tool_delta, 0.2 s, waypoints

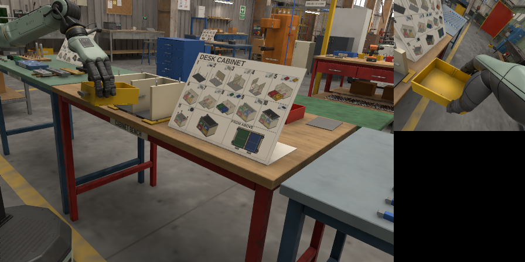R -301 221 967, 8 99 7, 68 -1 -73, 102, tips 19 0 149, 27 123 150, 5 119 150, -16 119 146. Base. Camera 1233, 2 34 94, 100 -6 0

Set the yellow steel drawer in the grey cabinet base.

R522475540500501495485t500546496i498480504m502484500r501491501 B500500500
